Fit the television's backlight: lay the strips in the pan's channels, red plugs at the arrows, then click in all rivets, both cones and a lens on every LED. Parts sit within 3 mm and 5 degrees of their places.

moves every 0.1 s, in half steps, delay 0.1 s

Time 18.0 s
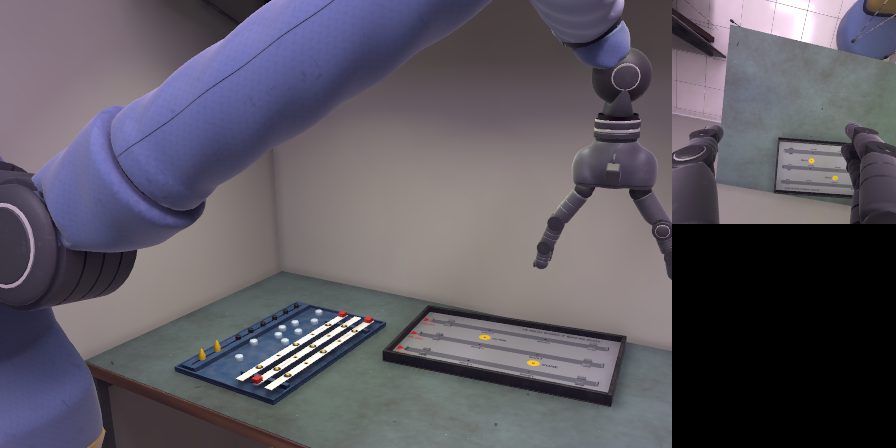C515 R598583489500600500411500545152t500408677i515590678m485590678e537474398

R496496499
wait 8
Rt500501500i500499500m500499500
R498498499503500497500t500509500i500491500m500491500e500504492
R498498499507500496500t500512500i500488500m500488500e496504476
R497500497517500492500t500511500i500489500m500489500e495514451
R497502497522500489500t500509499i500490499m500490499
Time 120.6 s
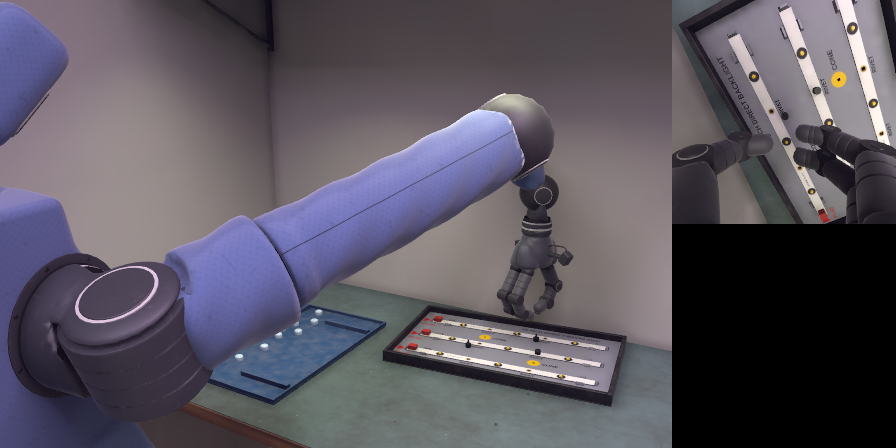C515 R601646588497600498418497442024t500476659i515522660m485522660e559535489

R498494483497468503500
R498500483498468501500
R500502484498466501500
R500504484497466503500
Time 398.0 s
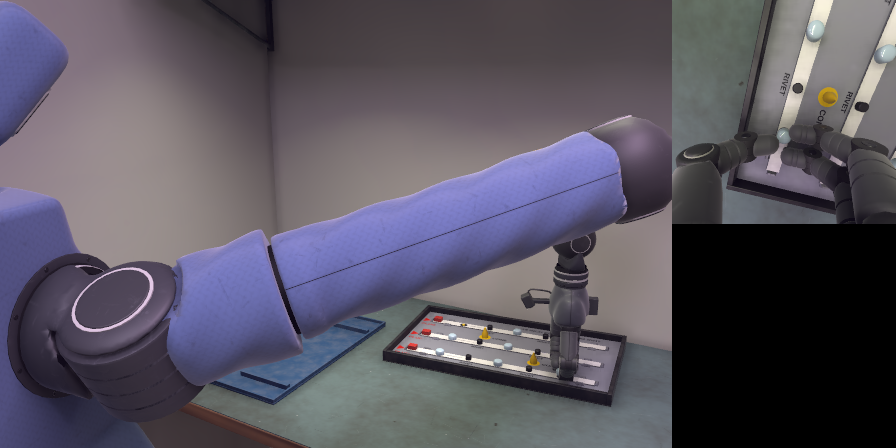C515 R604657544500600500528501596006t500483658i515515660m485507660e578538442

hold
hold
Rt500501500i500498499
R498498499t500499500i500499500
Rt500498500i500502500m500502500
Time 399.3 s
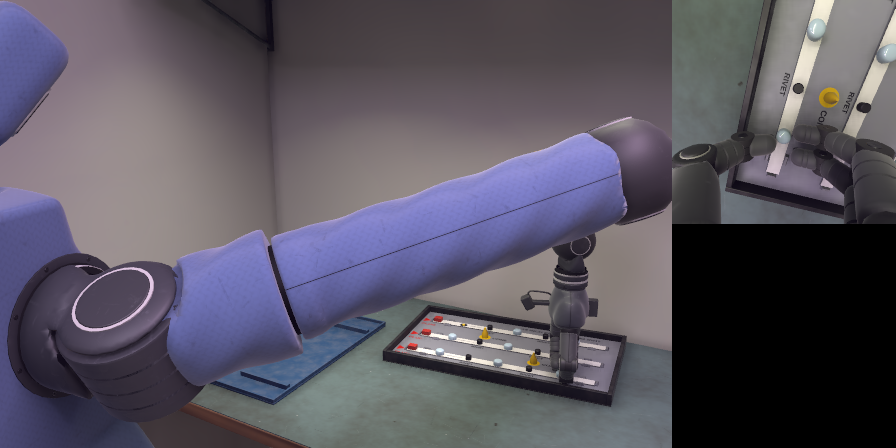C515 R604657544499600500528501596017t500480658i515519660m485519660e579538442

R498482499
R496478507
R495484519
R496500522
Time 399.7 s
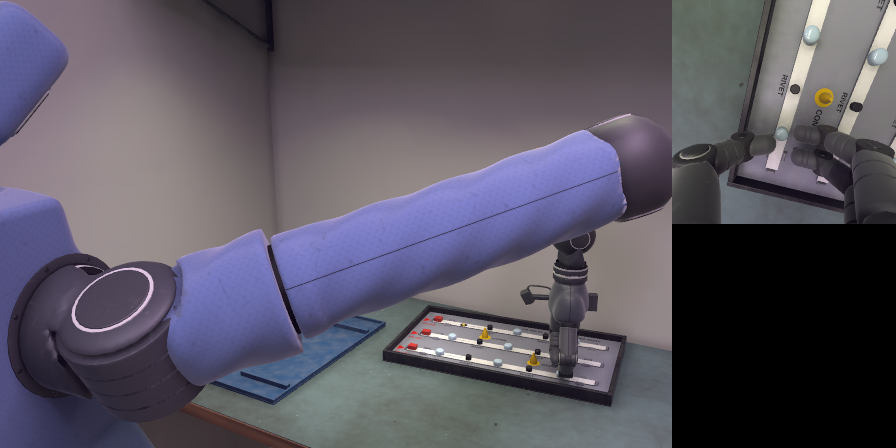C515 R604654545499600500528500596017t500479659i515519660m485519660e578538442

R497518512
R496528501e502516509
R497528495e503516505
R497530497e503518503
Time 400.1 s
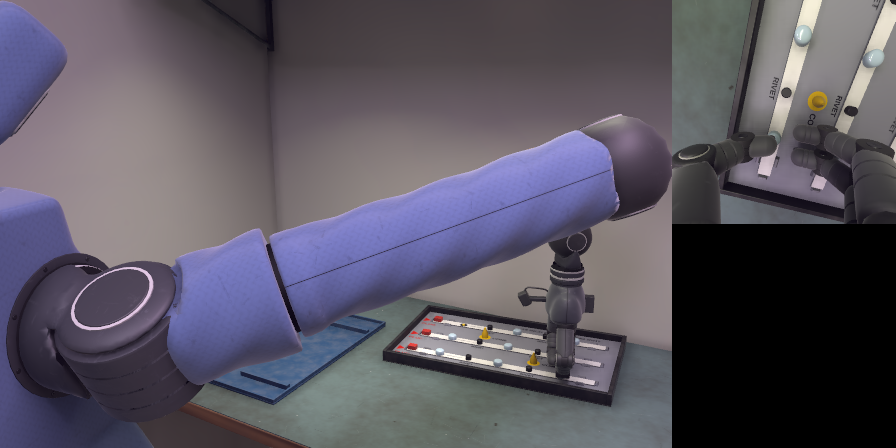C515 R604657547499600499528501596016t500480656i515519660m485519660e578538445

R498526499t500498506e503516503
Rt500497508e503516503
Rt500496510
Rt500495511
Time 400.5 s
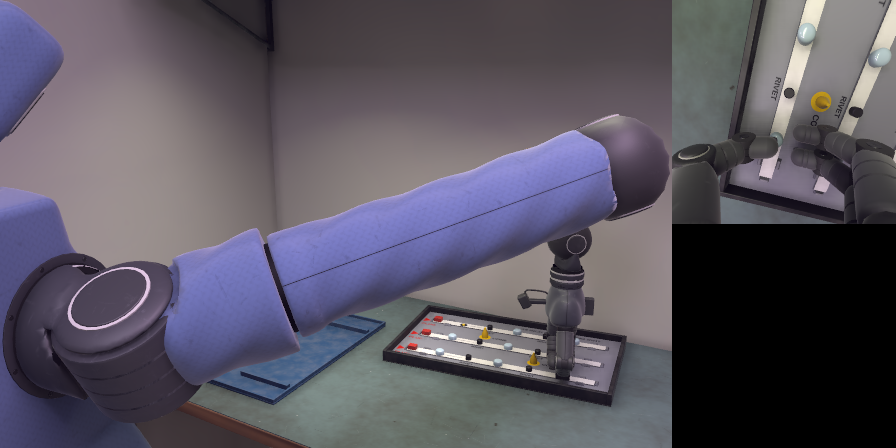C515 R604658546499600499528501596014t500482652i515519660m485519660e578539446

R499516502t500491512i500502500m500502501
R499504502t500490512m500502500
R498488501t500489512
R495468496502500499500t500490510e499486487
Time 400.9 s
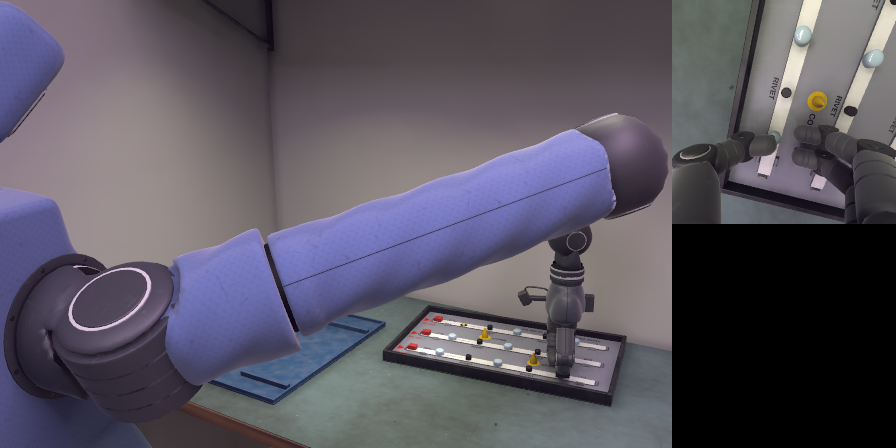C515 R604656547499600499528501596018t500480657i515520660m485520660e577538446

R480456499502496499500t500491507m500501500
R455452506502490499500t500497500
R436464515500480500500t500504494
R428480520500470500500t500506493
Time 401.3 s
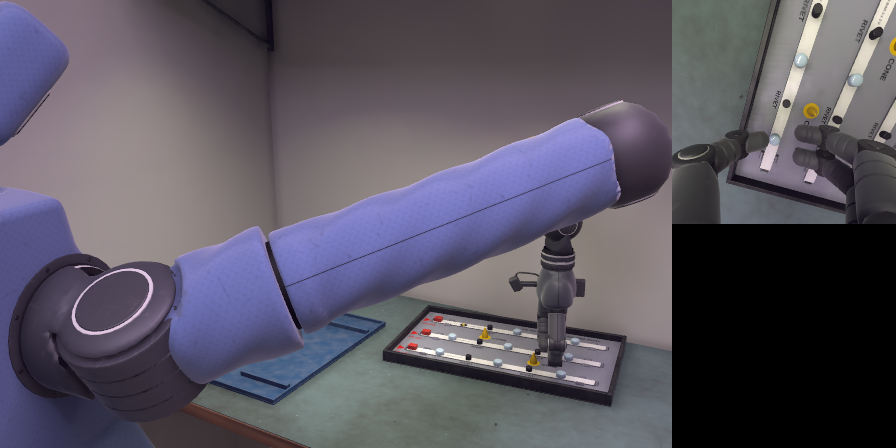C515 R598648549500600500522500597028t500471665i515521660m485521660e577534444

R434490519500466500500t500505495e491486518
R444494516500464500500e491486518
R451496513499462502500e493492519
R458496509499464502500t500501499e493494517
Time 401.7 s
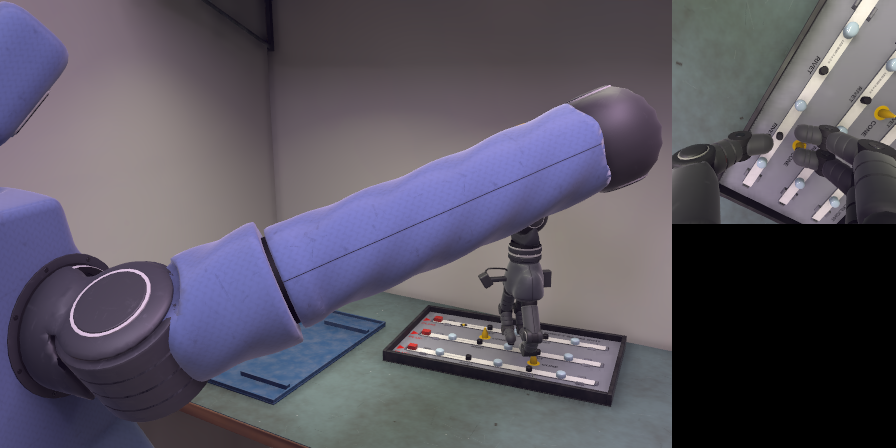C515 R585647553500600500496500600022t500476659i515521660m485521660e575530447

R462496508500464500500
R464496509500464500500
R466496509499464502500
R466498509499462502500
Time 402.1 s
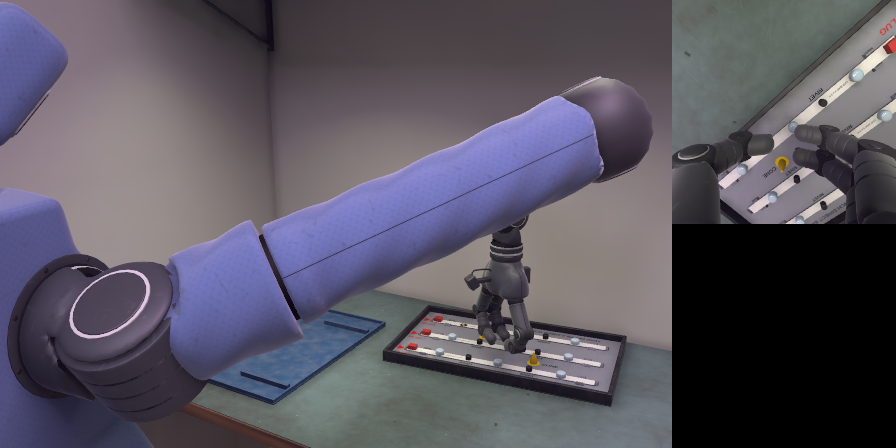C515 R578646555500600500472500596022t500477658i515521660m485521660e573528449

R469498508502462501500e494492513
R469496508502464501500
R469496508500464500500
R469498508500464500500
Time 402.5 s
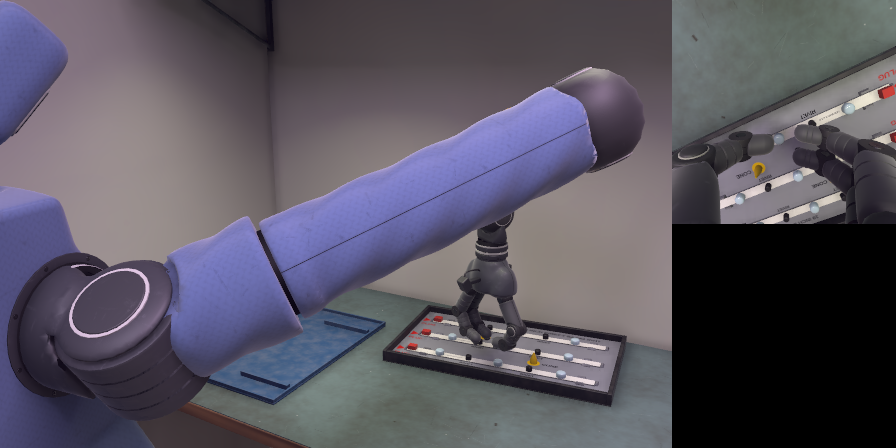C515 R570646557500600500443500582021t500477658i515521660m485521660e572525452

R469498508500464500500
R469496506500464500500e504520509
R469496506500464500500e506522510
R471498507500464500500e498506514
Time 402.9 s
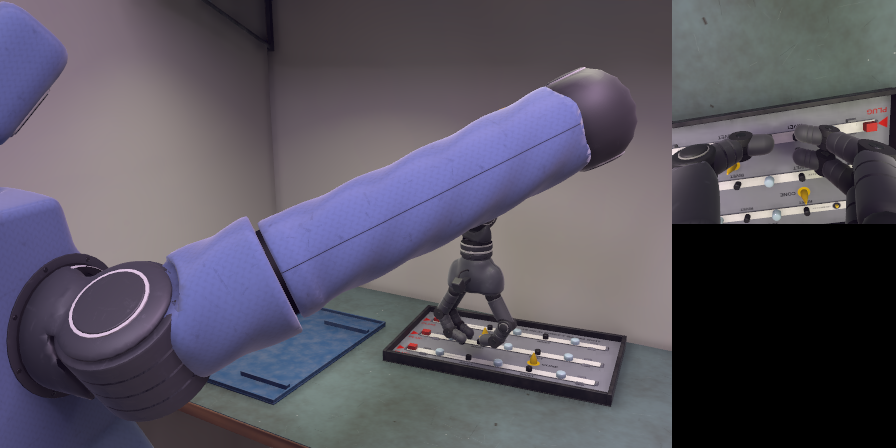C515 R564647559500600500422500563021t500477658i515521660m485521660e571525454

R471496508500462500500e493496517
R469496508500462500500e491494518
R468496510500464500500
R469496508500464500500
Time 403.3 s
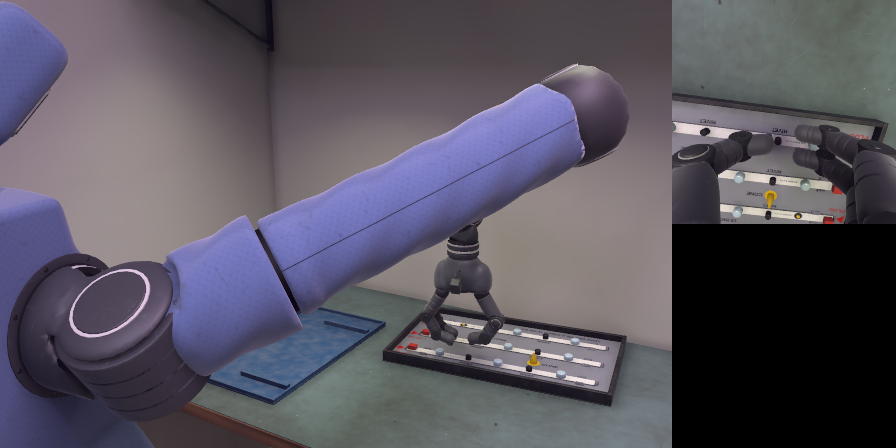C515 R558647561500600500408500538021t500477658i515521660m485521660e570524457

R469498506500464500500
R469496508500464500500
R469496508499462502500
R469498508499462502500e501512513
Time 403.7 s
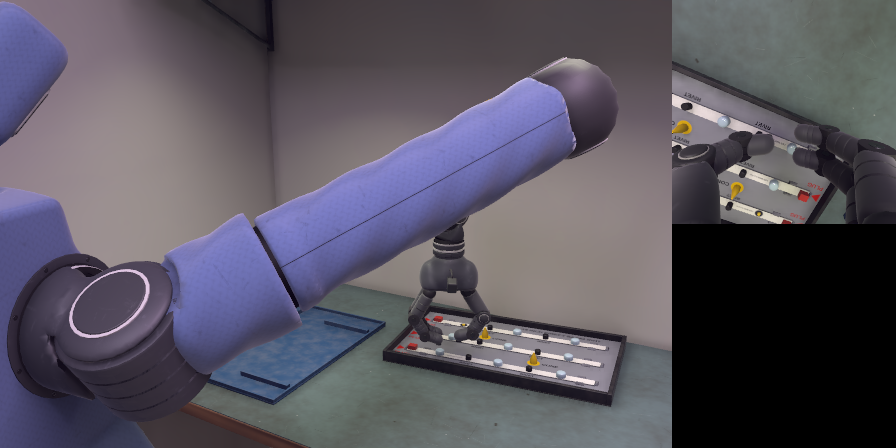C515 R551646563500600500401500511021t500477658i515521660m485521660e568523461

R469498508500464500500e505522512
R469498506500464500500e499508512
R469496508500464500500
R469496508500464500500
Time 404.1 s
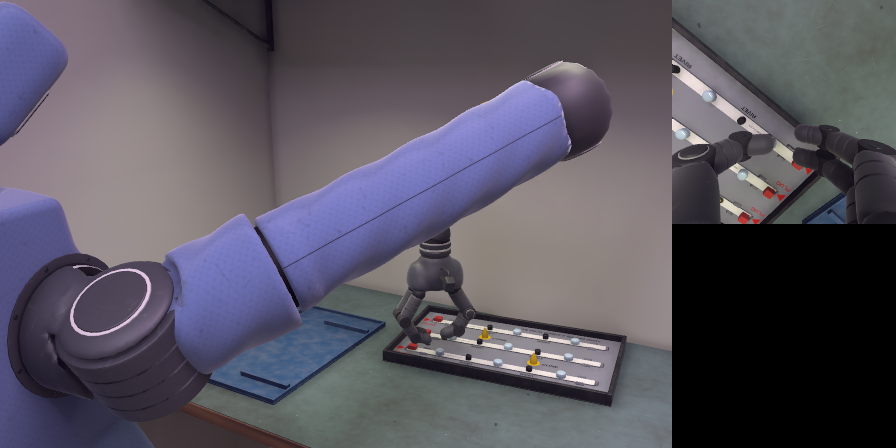C515 R545647565500600500402500482021t500477658i515521660m485521660e567524464

R469496508500464500500
R471498507500464500500
R469498508500464500500
R469496508502464501500
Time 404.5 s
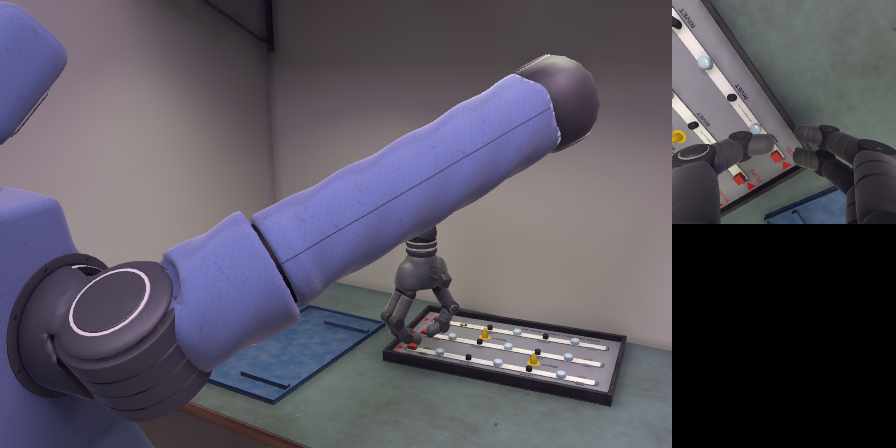C515 R540647567500600499409500459021t500477658i515521660m485521660e565522467

R469496508502464501500e487490515
R469496508500464500500e491498518
R469496508500462500500e502520517
R469498508500462500500e504522516
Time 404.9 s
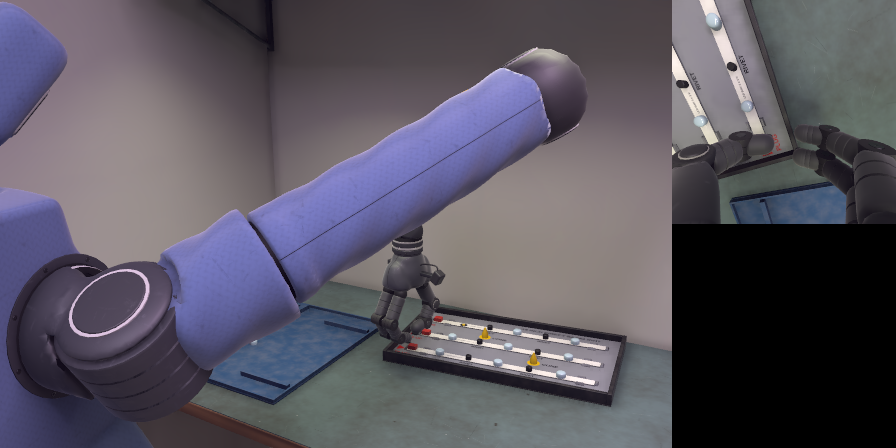C515 R533646569500600500424500435021t500477658i515521660m485521660e563520471

R471498507500464500500
R469496508500464500500
R467496507500464500500
R469496508500464500500
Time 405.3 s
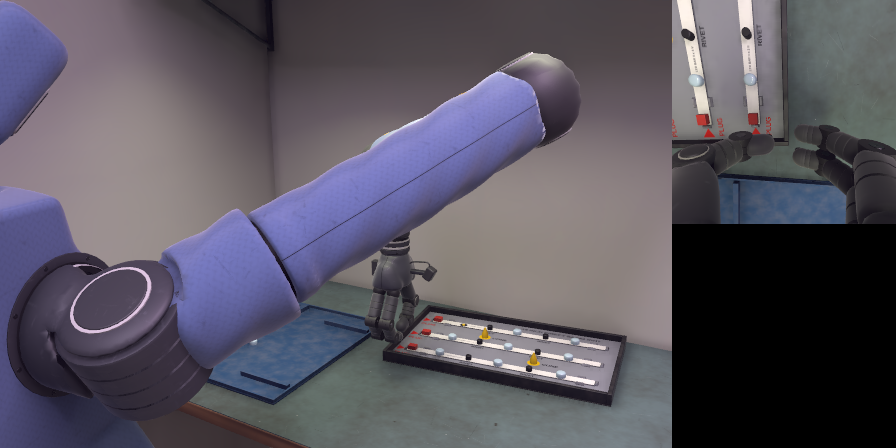C515 R526647571500600500448500414021t500477658i515521660m485521660e562521474

R471498507500462500500
R469498506500462500500e484490519
R469496508500464500500
R469496508500464500500
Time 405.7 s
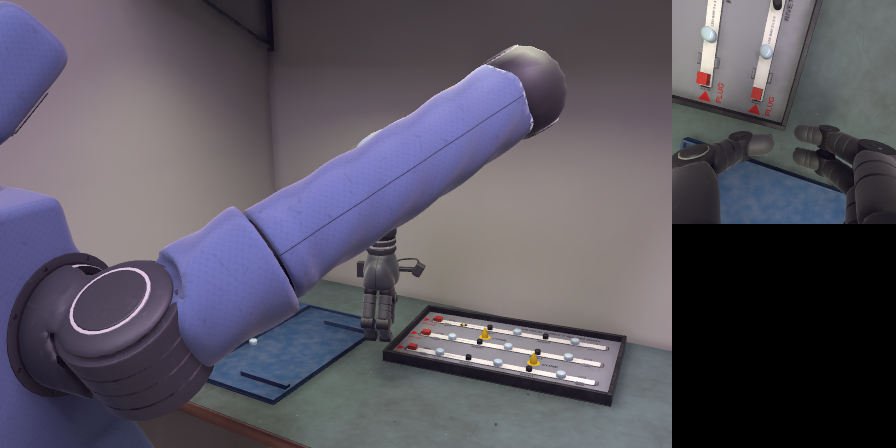C515 R520647573500600500475500403021t500477658i515521660m485521660e558519478

R469498508499464502500
R469498508499464502500
R469498508500464500500e491506518
R469496508500462500500e500520516
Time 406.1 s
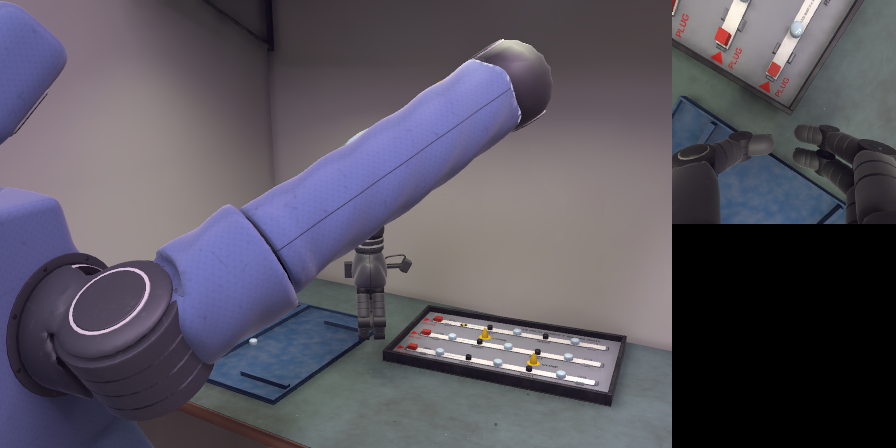C515 R514647575500600500499500400021t500477658i515521660m485521660e555517482

R469496508500462500500e500518516
R471498508500464500500
R469498508500464500500
R469496506500464500500
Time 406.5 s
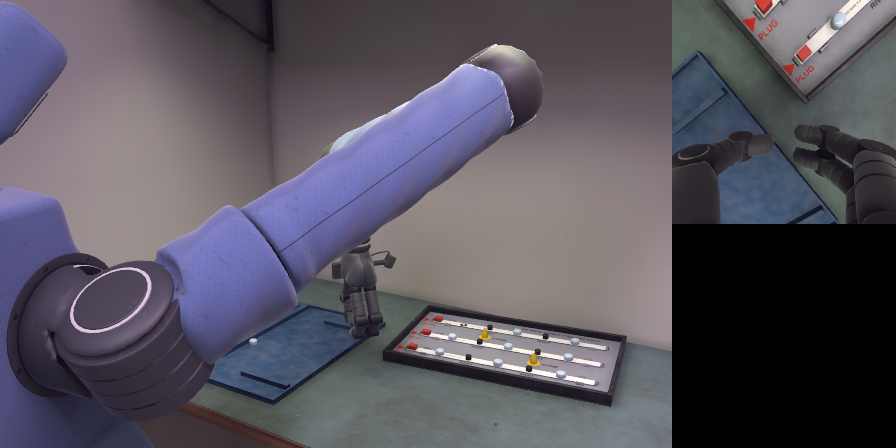C515 R507647577500600500530500405021t500477658i515521660m485521660e554518486

R469496506500464500500
R469498508500464500500
R469498508500464500500e483490518
R469496508500462500500e481488517
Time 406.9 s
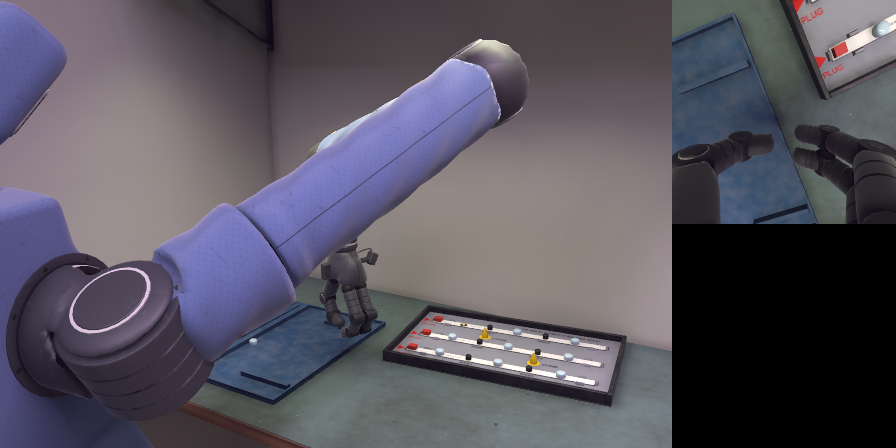C515 R501647579500600500556500417021t500477658i515521660m485521660e550517490

R469496508500462500500e483492516
R469498508500464500500e485496517
R469498508500464500500e483494518
R471496508500464500500e483494516
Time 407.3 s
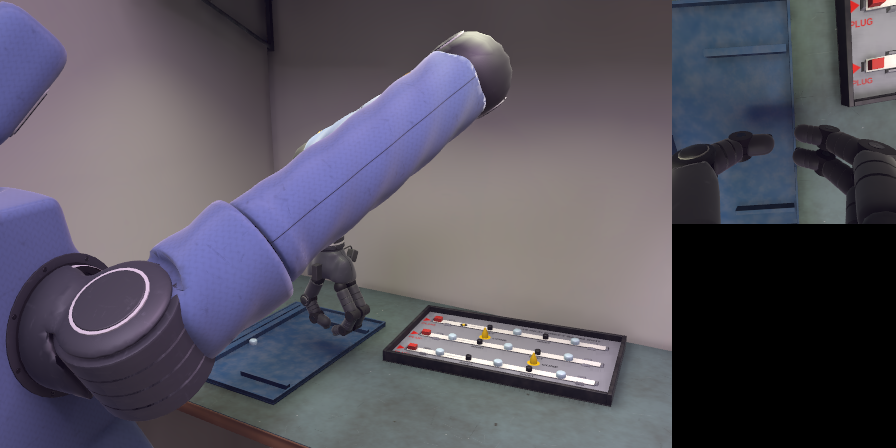C515 R494647581500600500577500436021t500477658i515521660m485521660e545514494

R469496508500464500500e483494516
R469498508500464500500e481494517
R469498508500464500500e481494517
R469498508500462500500e481494517
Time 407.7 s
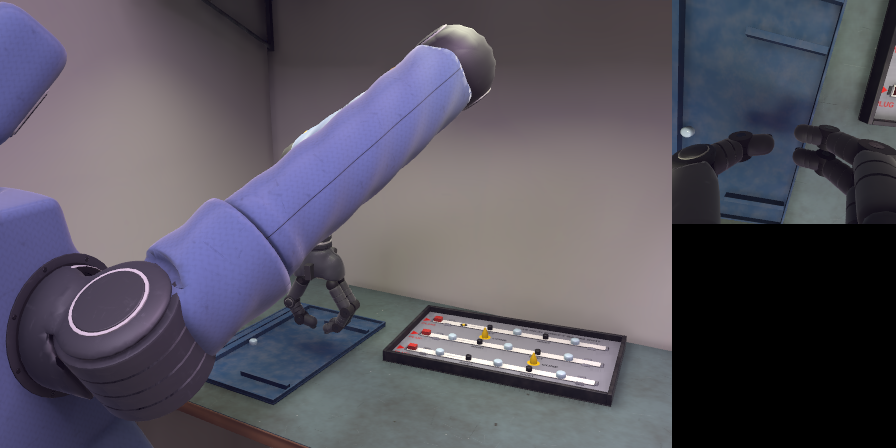C515 R488647583501600500592499460021t500477658i515521660m485521660e540511498

R478496506500472500500e486496513
R489496501500488500500
hold
hold
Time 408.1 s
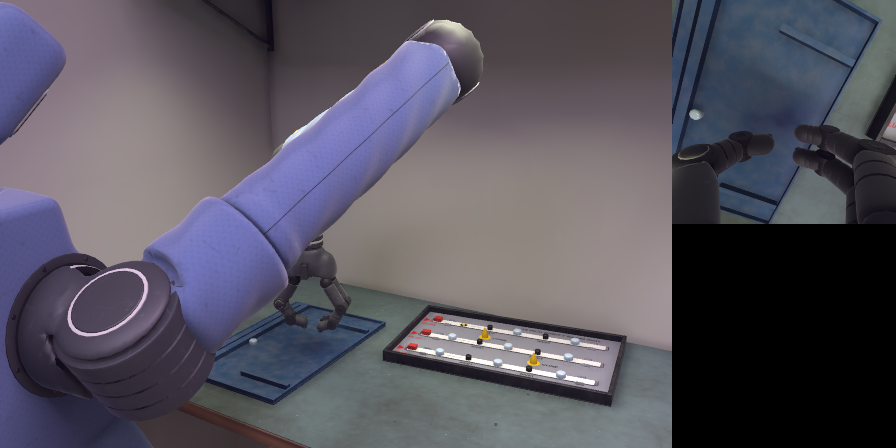C515 R484646584501600500597499476021t500477658i515521660m485521660e537510501

hold
R484498504500484500500
R473498507500468500500
R466498509500462500500
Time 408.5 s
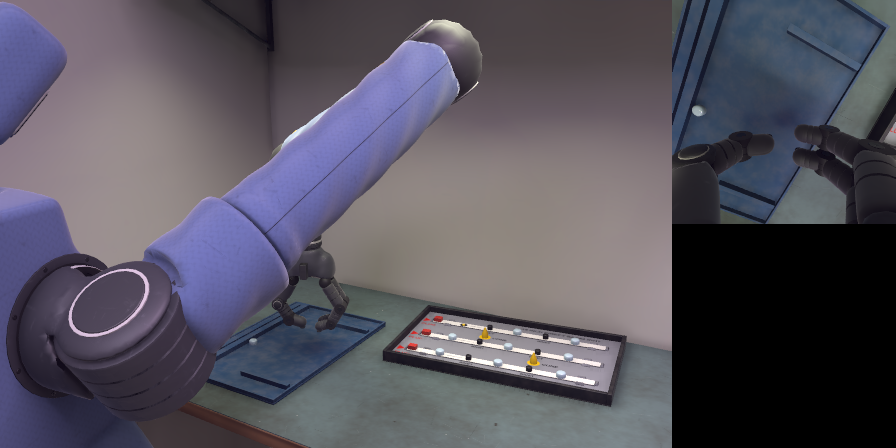C515 R482647585500600500599500484021t500477658i515521660m485521660e536509501

R467496507500464500500
R467496507500464500500
R467498507500464500500e474492518
R464498511500464500500e471492521
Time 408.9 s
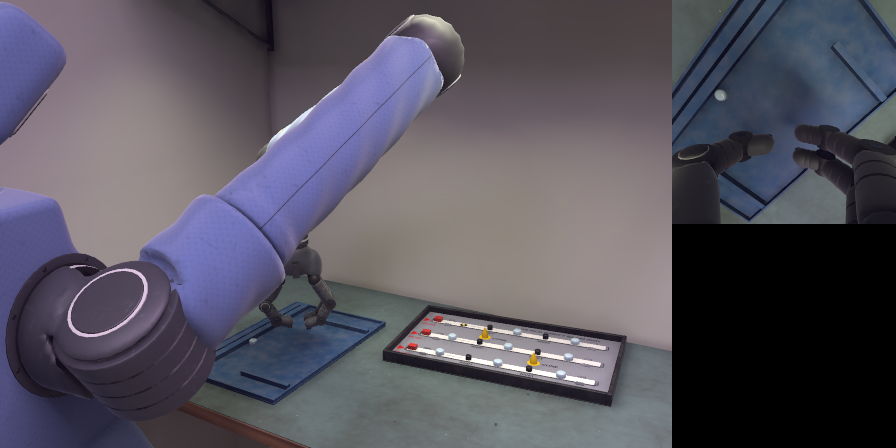C515 R476646587500600500599500512021t500477658i515521660m485521660e531507505

R459498512500462500500e471494523
R455498512500462500500e468496524
R449500513499464502500e463496527
R437504516499464502500
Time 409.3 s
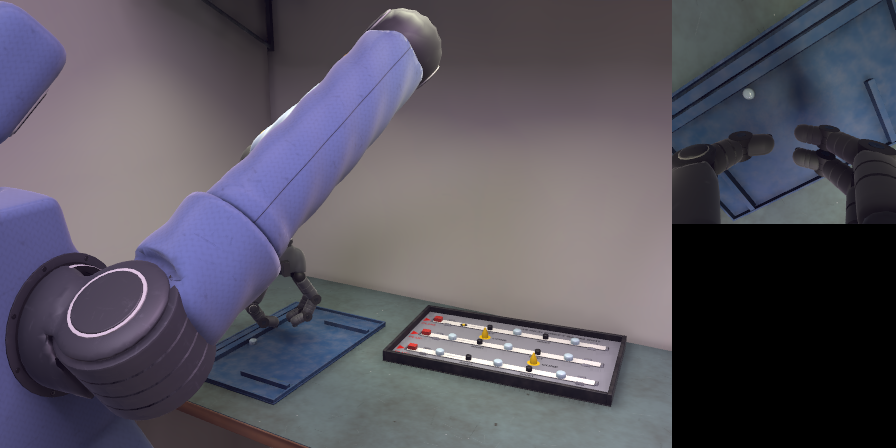C515 R467647590500600500592500540021t500477658i515521660m485521660e523505510

R431510518500466500500
R435520517500476500500
R448528515502486501500
R471530507502494501500
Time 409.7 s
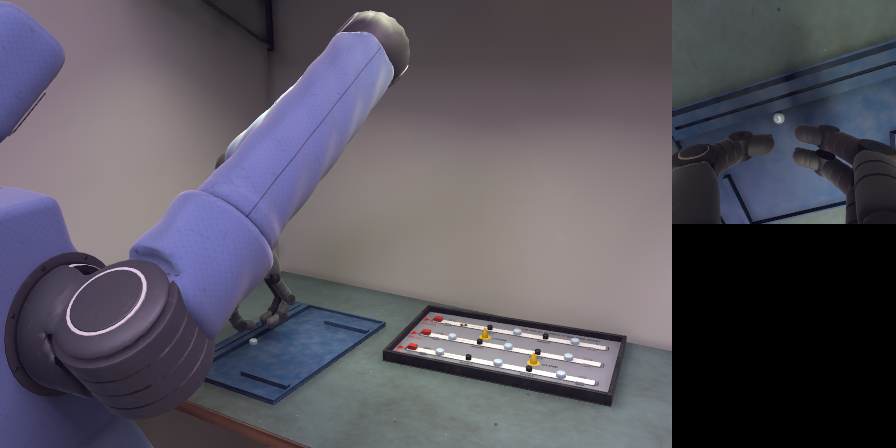C515 R453650594500600500581500559021t500477658i515521660m485521660e513505518

R489526501
R498514499
R498502499500500500500
hold
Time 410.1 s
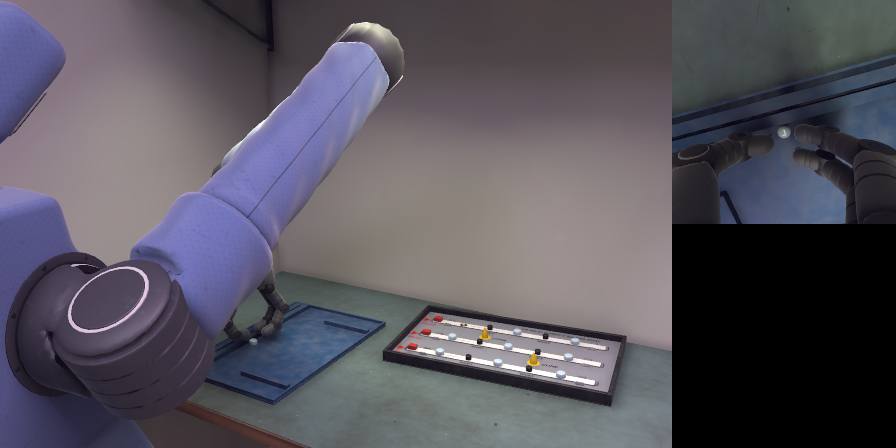C515 R451655594500600500580500560021t500477658i515521660m485521660e511509522

hold
hold
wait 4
R499500498
hold
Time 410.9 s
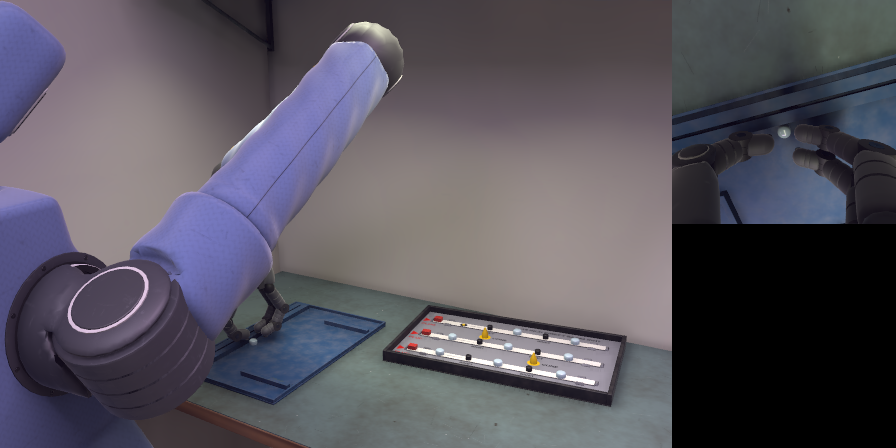C515 R451655594500600500580500560021t500477658i515521660m485521660e511509522

hold
hold
R499504498
R499510498
R499516498
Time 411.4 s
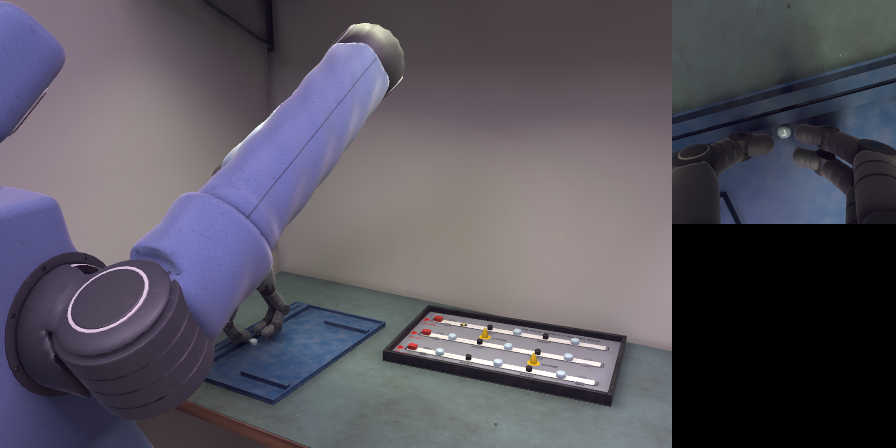C515 R451656594500600500580500560021t500477658i515521660m485521660e511509522

R498514499
R498508499
hold
hold
hold
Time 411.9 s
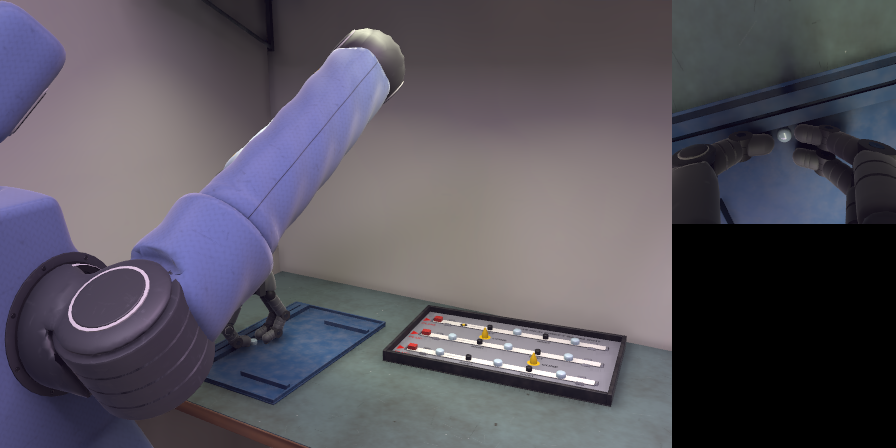C515 R451659594500600500580500560021t500477658i515521660m485521660e512511523

hold
Rt500499501
hold
hold
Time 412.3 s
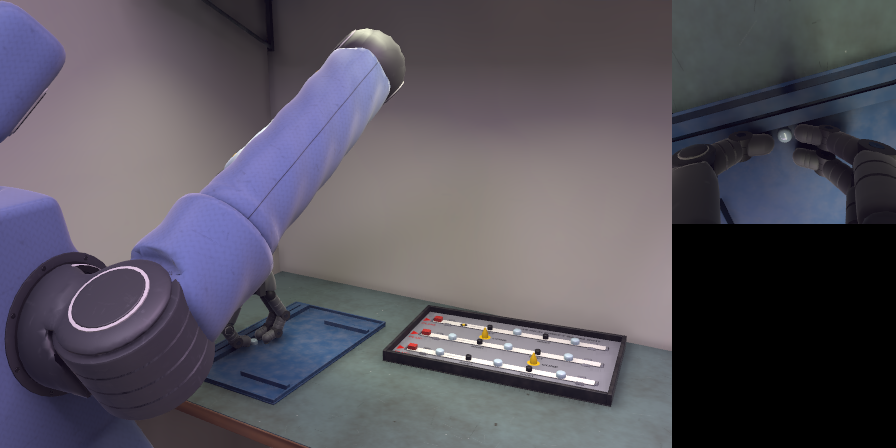C515 R451659594500600500580501560021t500477658i515521660m485521660e512511523

hold
R499502498
hold
hold
hold
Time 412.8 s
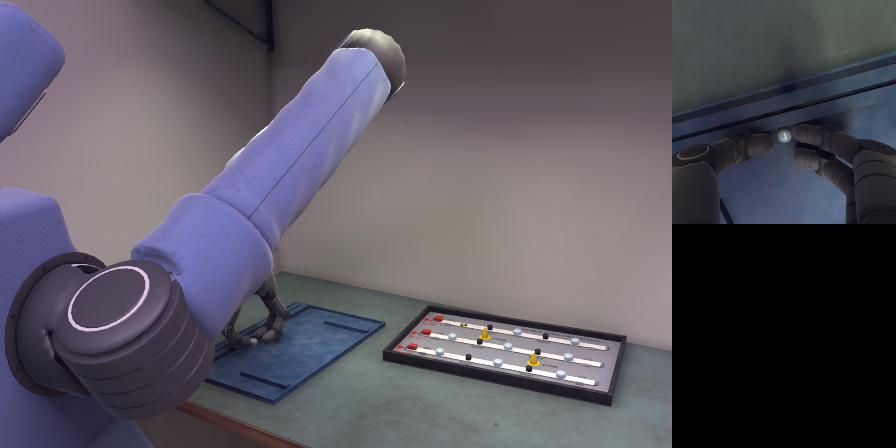C515 R451659594499600500580501560022t500477659i515521660m485521660e512511523

hold
Rt500505500i500495500m500495500
hold
Rt500505500i500495500m500495500
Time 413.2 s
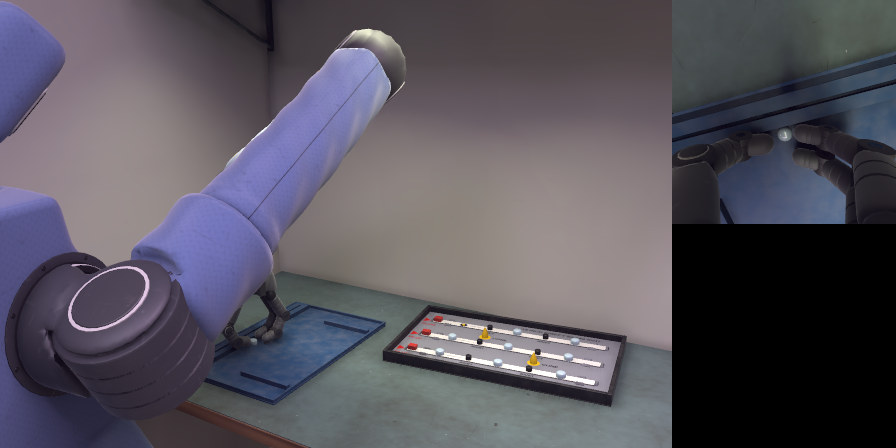C515 R451659594499600500580501560021t500477659i515521660m485521660e512511523

Rt500505500i500494500m500495500
Ri500494500m500495500
Rt500504500i500494500m500495500
Rt500499499i500499499m500495500
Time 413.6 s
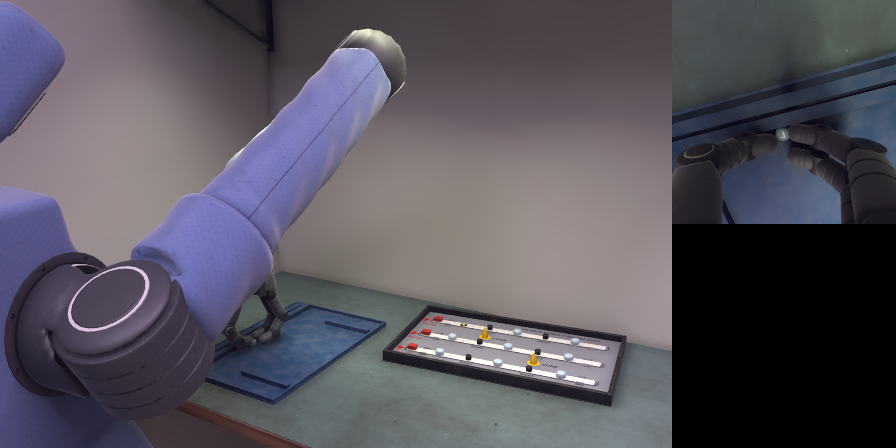C515 R451659594499600500580501560010t500481659i515514661m485514660e512511523

Rm500495500
Rm500495500
Rt500503499i500498499m500500499
hold
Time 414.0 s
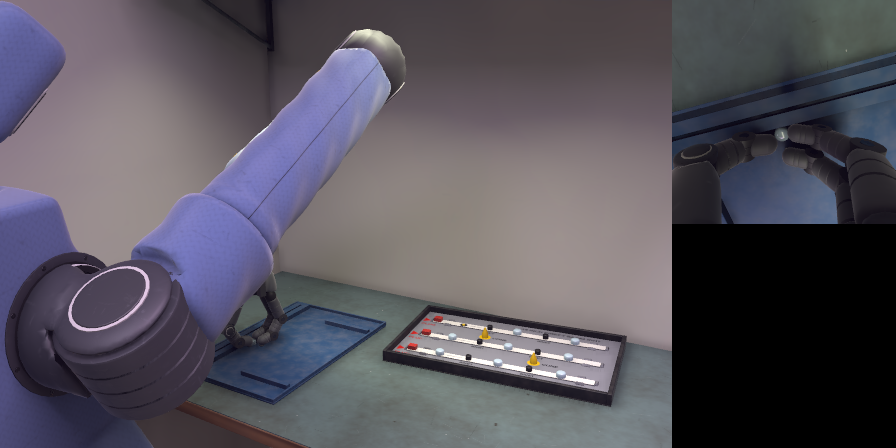C515 R451659594500600500580501560008t500481658i515513660m485508660e512511523

Ri500497500
Rm500501500
Ri500497499
R498492499
R498480499
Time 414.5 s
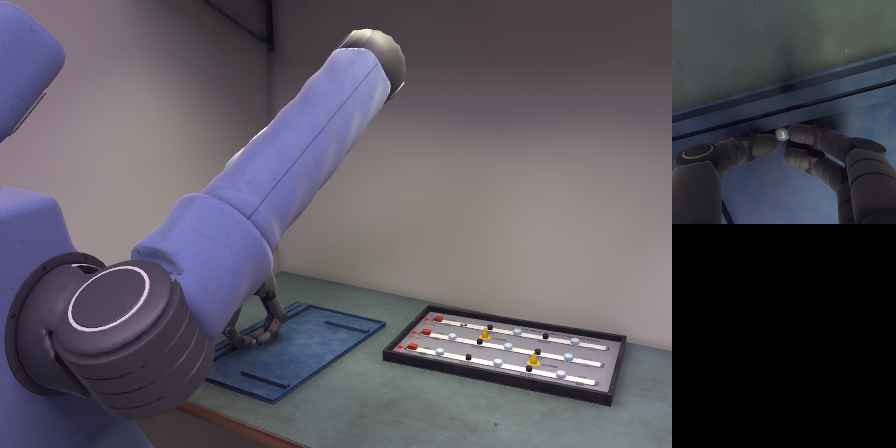C515 R451659594500600500580500560008t500482659i515513661m485510659e512511523

R506466500
R522454502500504500500
R546452505500514500500
R570464509500524500500
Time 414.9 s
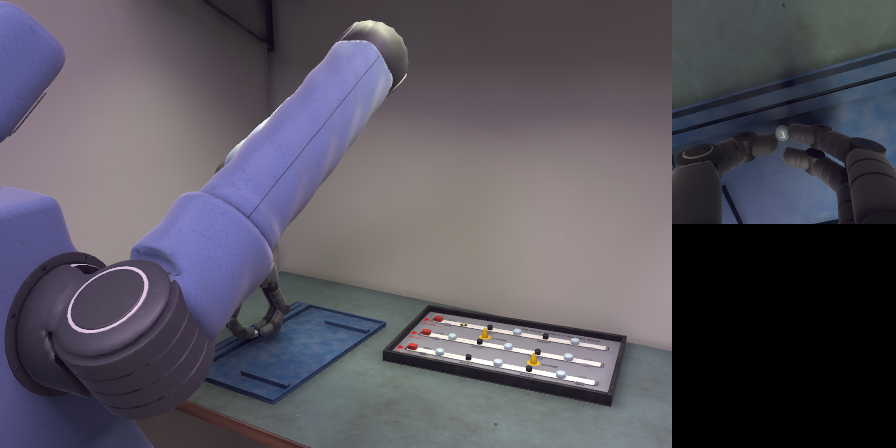C515 R454653594500600500581500559008t500482659i515513661m485510659e513508520

R578476509500530500500e537498471
R568484508500534500500
R558490508501536498500
R552494506499536498500
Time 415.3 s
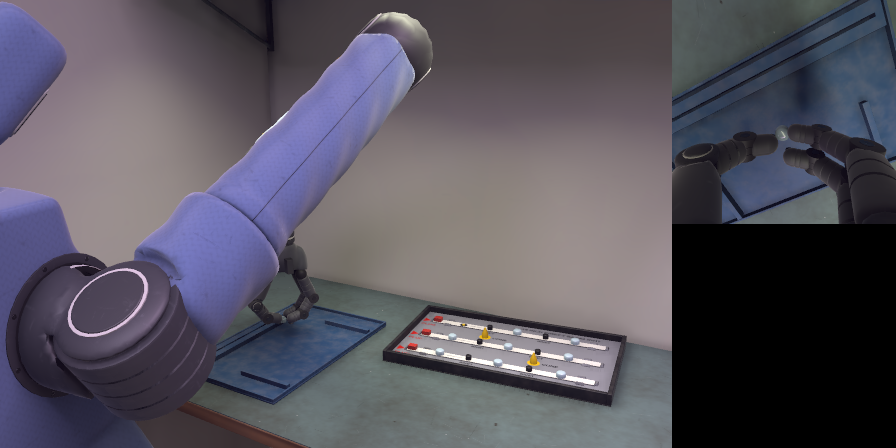C515 R470647596499600500592501540008t500482659i515513661m485510659e522506513

R552496506501536498500
R552496506501536498500
R552496506500534500500e534526489
R550498508500534500500e542542489
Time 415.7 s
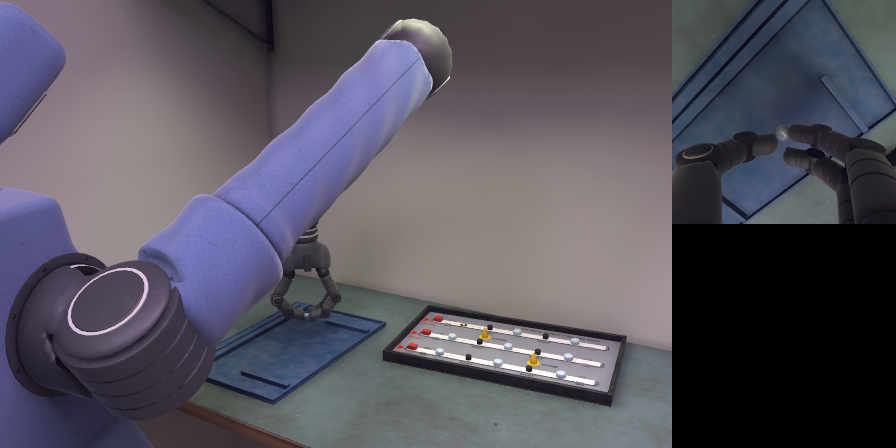C515 R482647597500600500599500513008t500482659i515513661m485510659e528509509

R552500506501536498500e542546491
R552498506501536498500
R550496506500536500500
R548496505500534500500
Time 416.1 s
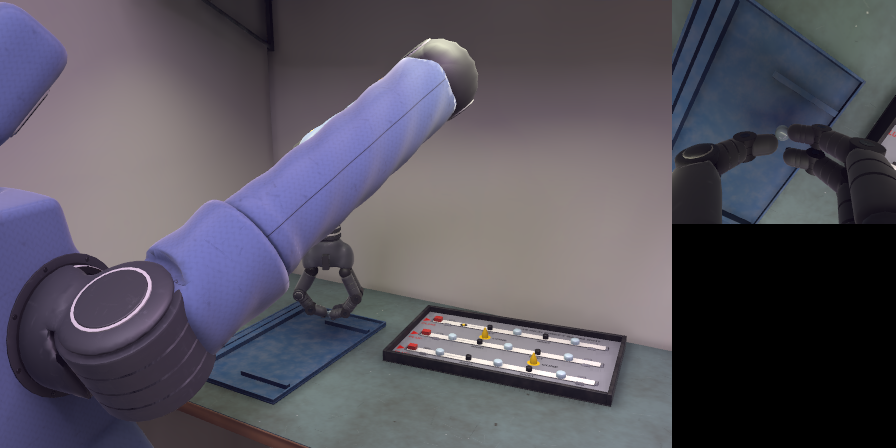C515 R493647599500600500599500489008t500482659i515513661m485510659e537516506

R550496506501534498500
R552498506501536498500
R552498506501536498500
R552498506501536498500
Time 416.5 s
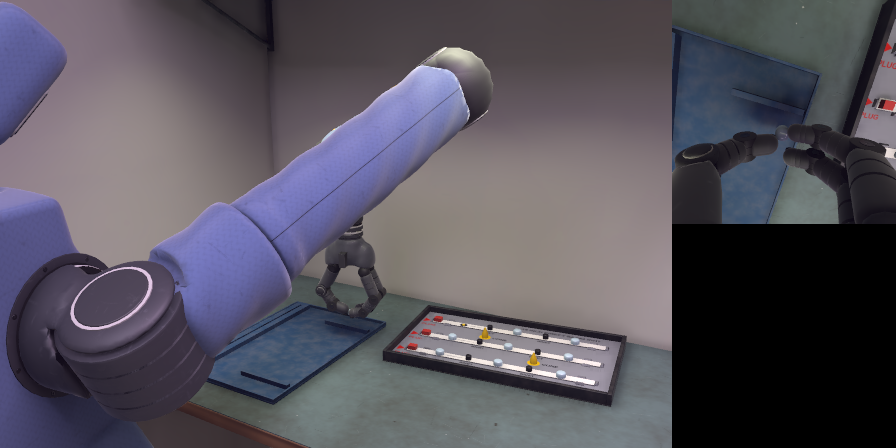C515 R507647600500600500592500460008t500482659i515513661m485510659e542519503

R550496506501536498500
R550496506500536500500
R552496506500534500500
R552498506501534498500
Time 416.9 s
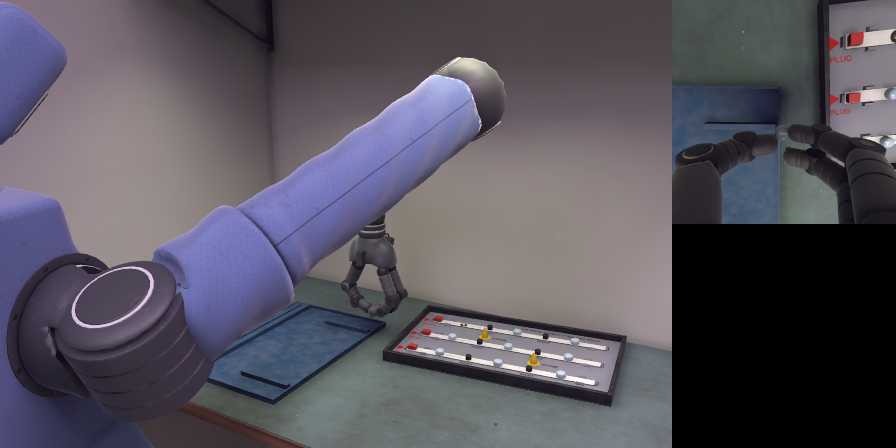C515 R517647601500600500579500439008t500482659i515513661m485510659e545523500

R550498506501536498500
R552498508501536498500
R552496506501534498500
R550496506501536498500e506514502
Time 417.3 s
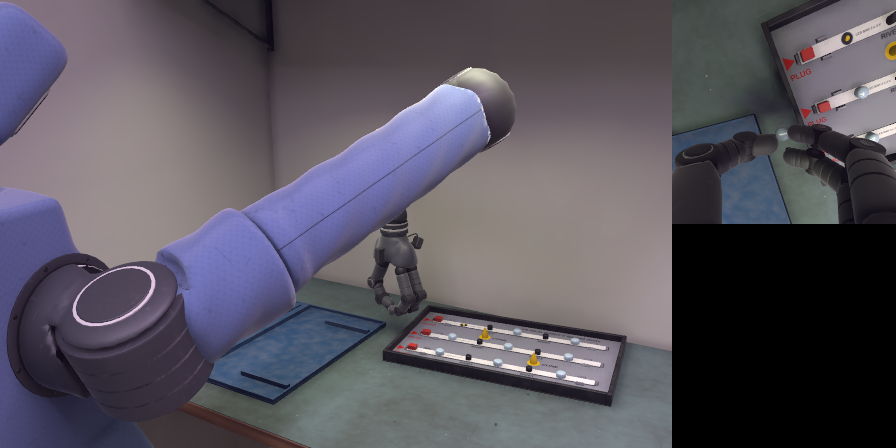C515 R531647603500600500557500418008t500482659i515513661m485510659e548527499

R550496506500536500500
R550496506500534500500
R554498507501536498500
R558498508501536498500
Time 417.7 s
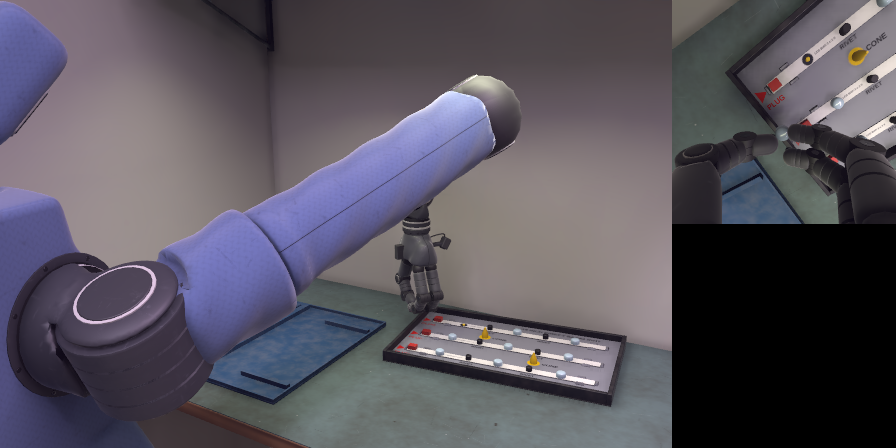C515 R541647604499600500536500407008t500482659i515513661m485510659e550529498

R566500508501534498500
R578506509501532498500
R576516509501526498500
R558526508501514498500
